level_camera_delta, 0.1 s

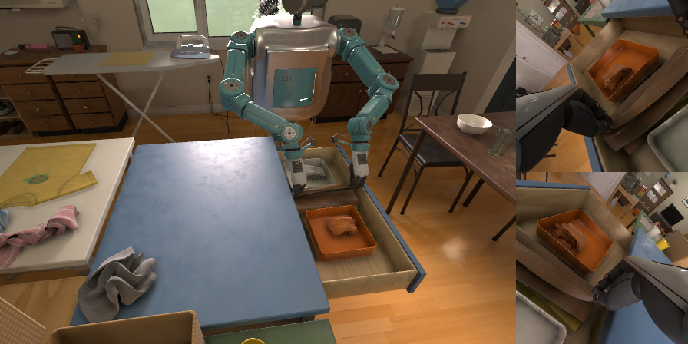R 148 693 741, -2 99 12, 13 12 -98, 0, tips 14 41 124, 22 51 126, 3 49 125. L 368 693 785, -2 99 12, -14 -12 98, 0, tips 12 -40 124, 21 -47 124, 4 -50 126. Base. Camera 785, 0 63 78, 100 -1 0

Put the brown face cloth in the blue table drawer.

R502507493506500501501t507538479i496471484m502487493 L501507493505500500500t509460478i496525485m502515491 B500500500
